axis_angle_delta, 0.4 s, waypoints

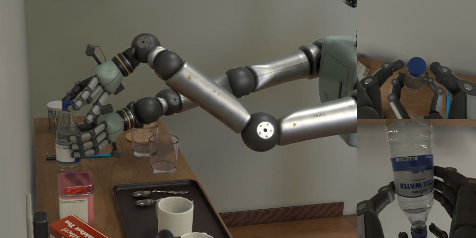R 891 203 112, 86 47 -19, -47 88 0, 52, tips 0 -38 144, 23 31 146, 0 32 146, -23 31 146. L 887 200 215, 81 21 -55, 25 -97 0, 43, tips 0 32 145, 23 -101 130, 0 -29 147, -23 -102 130. Camera 771 1621 700, -10 -93 -35, -99 10 3

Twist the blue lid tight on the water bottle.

right position: 0.0 0.0 0.0; rotation: 0.55 -0.83 0.10 0.1; gripper: 3.7; thumb: 0.0 2.1 -0.5; index: 0.0 -1.1 -0.3; middle: 0.0 -1.1 -0.2; ring: 0.0 -1.1 -0.2
left position: 0.2 -0.2 0.1; rotation: 0.03 0.00 1.00 22.3; gripper: 4.3; thumb: 0.0 -0.1 0.0; index: 0.0 -0.2 -0.1; middle: 0.0 0.0 0.0; ring: 0.0 0.0 0.0
